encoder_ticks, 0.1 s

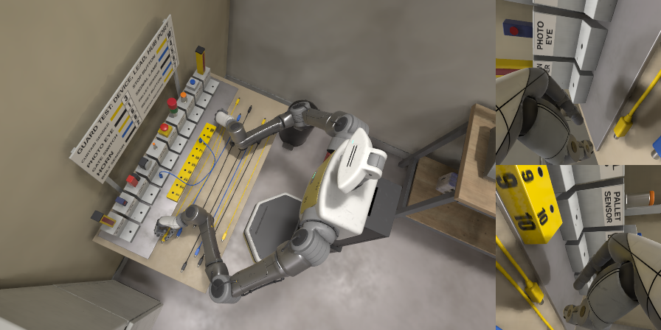R joints 26 32 -53 90 -17 -87 42, 634 -311 75, 4 -70 -71, 100 1 4, 13, tips 15 30 134, 16 71 135, 7 47 80, -11 44 71. L joints 31 46 -64 93 -7 -83 53, 632 393 76, 3 70 -71, -100 -1 -4, 12, tips 15 -30 134, 17 -71 135, 6 -47 80, -11 -43 71. Torso joints 871. Base. Camera 341 439 1580, 4 -34 -94, -91 -40 10
2345,2407,1441,3075,1849,1055,2523,13,15,30,134,16,71,135,7,47,80,-11,44,71,2395,2572,1323,3108,1964,1104,2647,12,15,-30,134,17,-71,135,6,-47,80,-11,-43,71,871,0,0,2048

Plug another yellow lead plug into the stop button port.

2348,2390,1435,3037,1840,1058,2540,13,15,30,134,16,71,135,7,47,80,-11,44,71,2401,2557,1306,3075,1961,1106,2665,13,15,-30,134,16,-71,135,6,-47,80,-11,-43,71,871,0,0,2048
